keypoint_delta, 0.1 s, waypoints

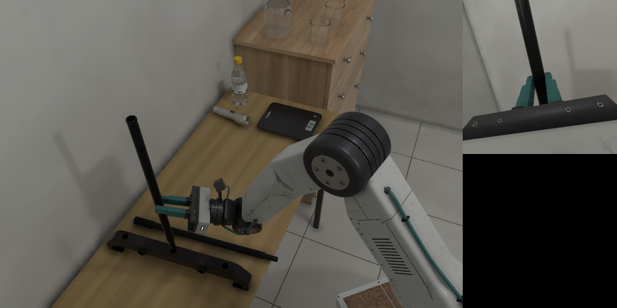R -228 792 620, -95 -30 -2, -2 0 100, 21. Camera 1079, -5 71 70, 100 7 0

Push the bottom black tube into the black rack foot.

R498509501501497519501497477
